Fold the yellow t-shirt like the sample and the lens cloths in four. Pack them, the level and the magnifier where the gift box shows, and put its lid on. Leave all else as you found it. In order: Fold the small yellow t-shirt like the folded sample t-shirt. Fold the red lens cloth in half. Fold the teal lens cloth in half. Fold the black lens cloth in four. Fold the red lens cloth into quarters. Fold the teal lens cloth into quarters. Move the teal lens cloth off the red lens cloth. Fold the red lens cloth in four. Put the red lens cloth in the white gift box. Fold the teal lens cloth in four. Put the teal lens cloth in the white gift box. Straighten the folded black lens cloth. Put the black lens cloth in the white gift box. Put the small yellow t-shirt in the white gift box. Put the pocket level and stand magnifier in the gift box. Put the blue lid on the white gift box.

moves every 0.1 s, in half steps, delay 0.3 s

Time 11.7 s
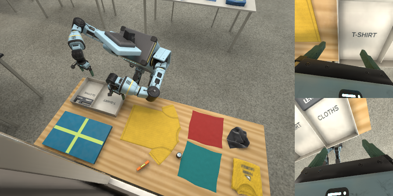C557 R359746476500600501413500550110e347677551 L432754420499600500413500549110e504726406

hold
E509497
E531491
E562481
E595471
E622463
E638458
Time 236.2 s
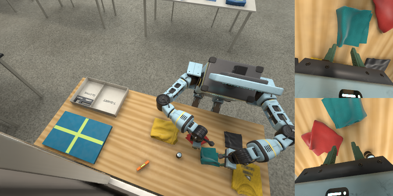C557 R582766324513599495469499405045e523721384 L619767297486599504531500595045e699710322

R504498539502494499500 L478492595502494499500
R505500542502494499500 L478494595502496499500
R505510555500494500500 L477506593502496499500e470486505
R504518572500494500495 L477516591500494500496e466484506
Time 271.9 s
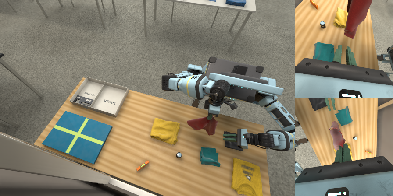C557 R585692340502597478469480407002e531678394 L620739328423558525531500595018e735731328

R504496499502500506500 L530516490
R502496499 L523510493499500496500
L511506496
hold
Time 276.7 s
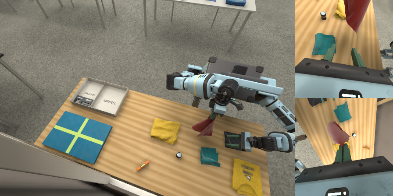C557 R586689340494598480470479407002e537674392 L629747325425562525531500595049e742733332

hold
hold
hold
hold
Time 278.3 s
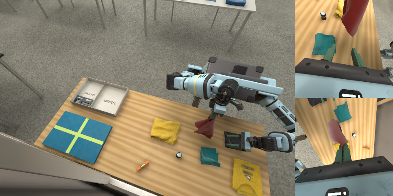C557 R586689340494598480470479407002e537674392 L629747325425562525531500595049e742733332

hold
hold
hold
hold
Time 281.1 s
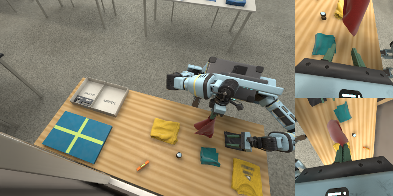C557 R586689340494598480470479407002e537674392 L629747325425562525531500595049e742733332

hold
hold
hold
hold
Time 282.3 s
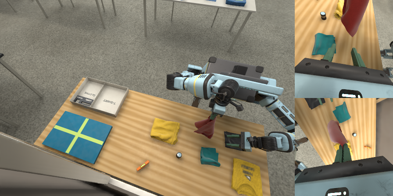C557 R587689339494598480462479410002e537674392 L629747325425562524531500595049e742733332

R499498492497536490500 L501498502500496500500
R499500492496536489500 L501500502
R499500492498534488500 L499500504501498502500
R499500492500534487500 L499500504501498502500
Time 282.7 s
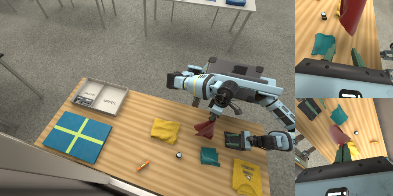C557 R587689337497598480438482423002e537673393 L629746326424561523529500596049e743733333

R499500492501534489500 L501500502500498500500
R498500492499536490500 L501498502500496500500
R500500494498536488500
R500500494498534488500e498494507 L499498504501498502500
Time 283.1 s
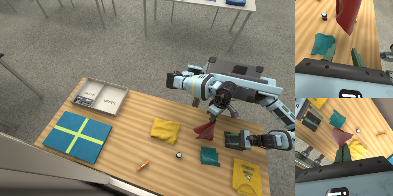C557 R586689335500598479419487443002e537673394 L629746327423560521527500596049e744733333

R499500492501534489500 L499500504501498502500
R498498492501534489500 L501500504500496500500
R499500492500534487500 L501500502
R500500494500534487500 L499498503501498502500
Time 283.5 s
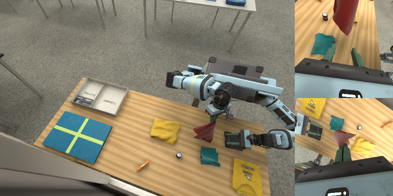C557 R586690334502597477406494467002e537672394 L629746327422560520525500597049e745733334

R498500494500534487500 L499498504501498502500
R499500492500536487500
R499500492503534489500e504492505 L499498503500496500500
R499500492503534491500 L499498503
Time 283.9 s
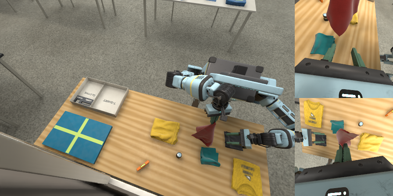C557 R586690332505597477400503492002e537672395 L629746328422559518523500597049e745733334

R500498494501536491500 L501498504501498502500
R500500494501536491500e502504493 L501500504501498502500
R499500492503534491500 L499500504500496500500
R499500492503534491500
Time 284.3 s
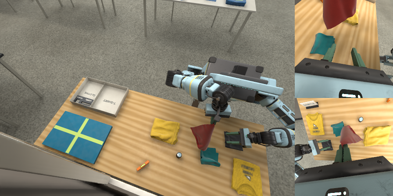C557 R586690330506597476403511519002e537671396 L629745329421559517521500598049e746732334

R498500492503536491500 L501498502501498502500
R499500492501536491500 L501498502501498502500
R499500492501534491500 L499498504501498502500
R500500494504534492500 L499500504500498500500
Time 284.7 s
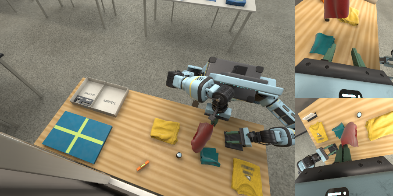C557 R586689329507597476412517545002e538671395 L629745329420559515519500598049e746732335

R500500494504536492500 L501500502500496500500
R499500492503536491500 L501498502
R499500492503536491500 L499498504501498502500
R499500492503534491500e501510489 L499498504501496502500
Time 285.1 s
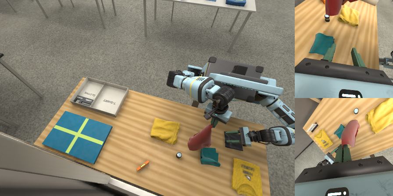C557 R586689327506597476431521569002e539671394 L629745330420558514516500599049e747732335

R499500492501534491500e500512487
R498500492501536491500 L501500502500498500500
R500500494503536491500 L499500503500498500500e504492501
R500500494503534491500 L499498504501496502500
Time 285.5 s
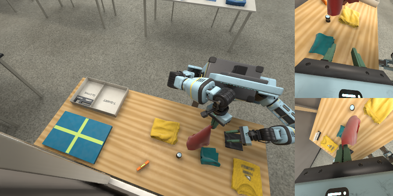C557 R585690325507597476454524585002e539672393 L629745331419557512514500599049e748732336

R499500492504536492500
R499498492502534493500 L501500502500498500500
R500500494502528493500 L501500502
R499500496501520496500 L499498503500498500500
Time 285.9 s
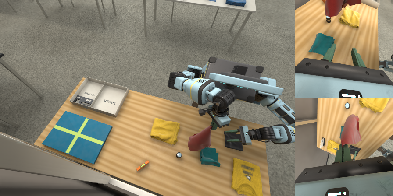C557 R585690324507597476477525594002e540672392 L629745331418556510512499599049e749731336

R499500498501510497500
hold
hold
hold
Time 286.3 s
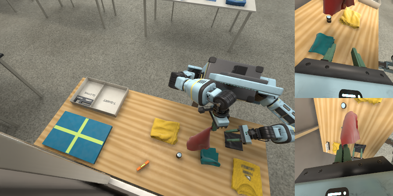C557 R585689322506597476496524597002e542671392 L629744332418556509511499599049e749731336

hold
hold
hold
hold
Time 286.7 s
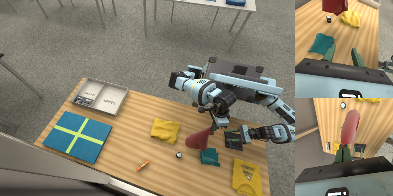C557 R585689322507597476496524597002e542671392 L629744332418556509511499599049e749731336

hold
hold
hold
hold
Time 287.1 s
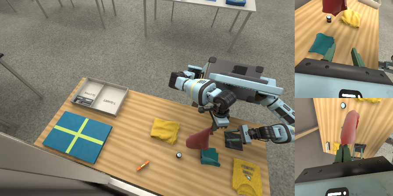C557 R585689322507597476496524597002e542671392 L629744332418556509511499599049e749731336

hold
hold
hold
hold
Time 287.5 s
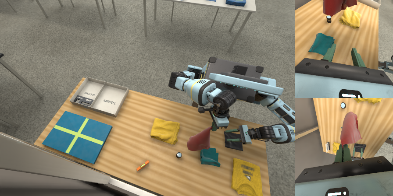C557 R585689322507597476496524597002e542671392 L629744332418556509511499599049e749731336

hold
hold
hold
hold
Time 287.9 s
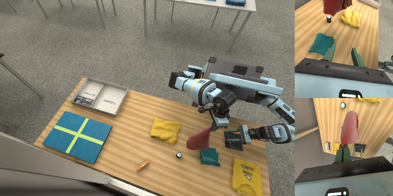C557 R585689322507597476496524597002e542671392 L629744332418556509511499599049e749731336

hold
hold
hold
hold
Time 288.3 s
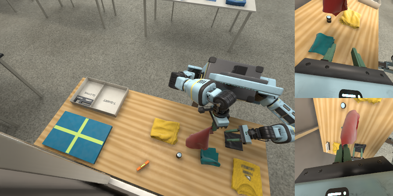C557 R585689322507597476496524597002e542671392 L629744332418556509511499599049e749731336

hold
hold
hold
hold
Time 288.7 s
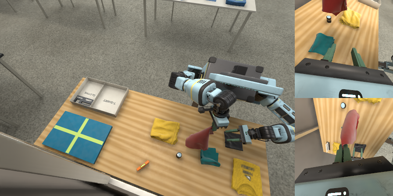C557 R585689322507597476496524597002e542671392 L629744332418556509511499599049e749731336

hold
hold
hold
hold
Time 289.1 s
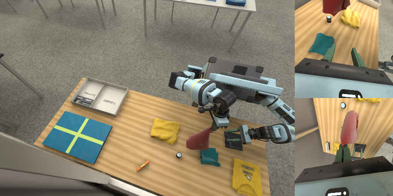C557 R585689322507597476496524597002e542671392 L629744332418556509511499599049e749731336

hold
hold
L490490503499498503500
L478478505500494506500
L466462506499488509500
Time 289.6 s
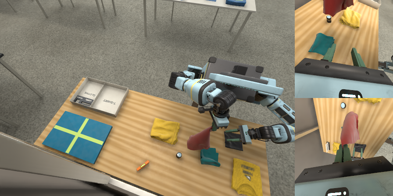C557 R585689322507597476496524597002e542671392 L629744332418556509511499599049e749731336

L459452509499486511500
L455448510499484511500
L455448510499484511500
L453448511499484511500
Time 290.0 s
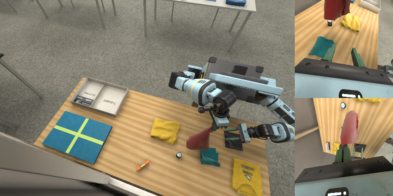C557 R585689322507597476496524597002e542671392 L623738333415552504505501600049e744729333

L452452509499486511496
L451468505501490508500e451486478
L448488500500492506494e445494480
L442506495e443502480
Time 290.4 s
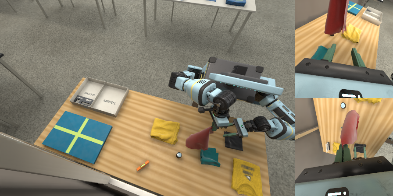C557 R585689322507597476496524597002e542671392 L613727335411545494493501600049e734725327

L441518493501498502496
L450518495
L465514494
L482508497
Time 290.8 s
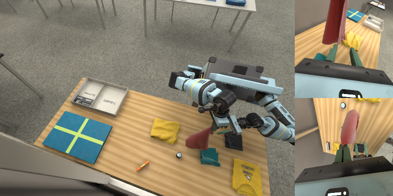C557 R585689322507597476496524597002e541671392 L601725335410542489488500599035e721725323

hold
hold
hold
hold
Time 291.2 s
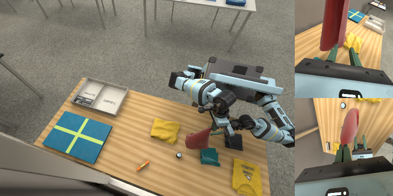C557 R585689322507597476496524597002e541671392 L594728335410542489488500599035e716726322

hold
hold
L500500500500500500465
hold
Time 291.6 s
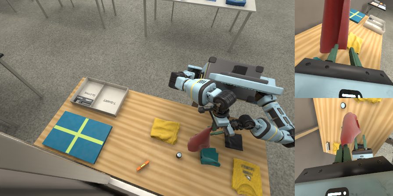C557 R585689322507597476496524597002e541671392 L595728335410542489488500599035e717726322

hold
hold
hold
hold
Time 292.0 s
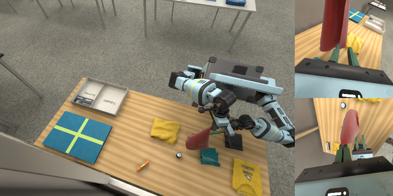C557 R585689322507597476496524597002e541671392 L595728335410542489488500599018e717726322

hold
hold
hold
hold
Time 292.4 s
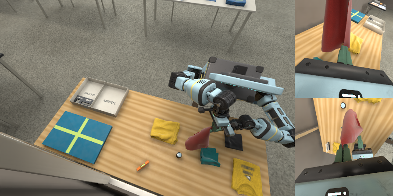C557 R585689322507597476496524597002e541671392 L595728335410542489488500599000e717726322

hold
hold
hold
hold
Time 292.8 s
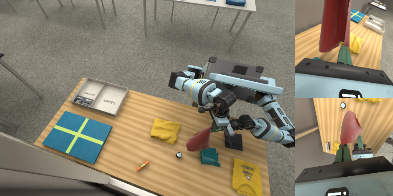C557 R585689322507597476496524597002e541671392 L595728335410542489488500599000e717726322

hold
hold
hold
hold
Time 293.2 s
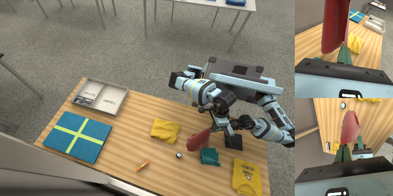C557 R585689322507597476496524597002e541671392 L595728335410542489488500599000e717726322

hold
hold
hold
hold
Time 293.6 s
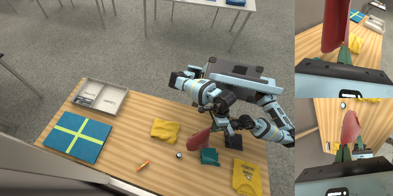C557 R585689322507597476496524597002e541671392 L595728335410542489488500599000e717726322

hold
hold
hold
hold
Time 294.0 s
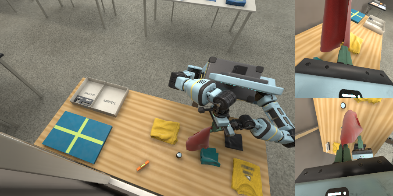C557 R585689322507597476496524597002e541671392 L595728335410542489488500599000e717726322

hold
hold
L506496500500500500514
L513494500500500500509
L520490502
